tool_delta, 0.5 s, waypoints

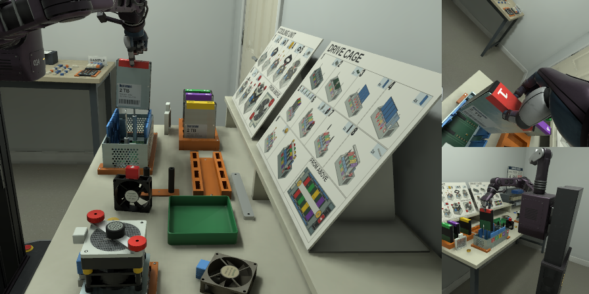R -253 191 1133, 3 100 0, -12 0 99, 11, tips 13 22 104, 13 54 105, 6 37 53, -9 35 47, -18 36 42. Base. Camera 458, 2 37 93, 100 -6 0

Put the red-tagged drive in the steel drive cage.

R496499509499501501489t504535482i507466480m500500500r500500500l500500500 B500500500
